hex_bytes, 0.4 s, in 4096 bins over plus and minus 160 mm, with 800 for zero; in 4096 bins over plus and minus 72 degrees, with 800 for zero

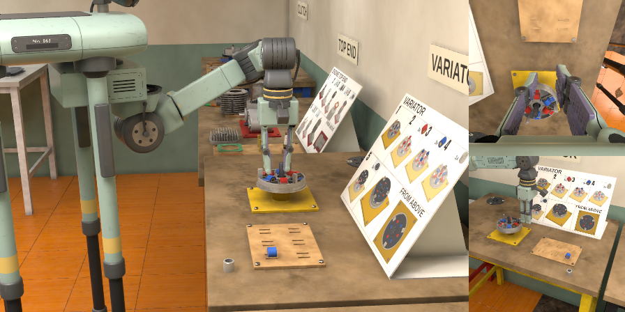R 90 419 1295, 0 100 1, -100 0 -8, 30. Base. Camera 555, 0 30 96, 100 1 0

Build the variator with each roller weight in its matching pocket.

D4E90A9507FB7FB7E0C0B800800800
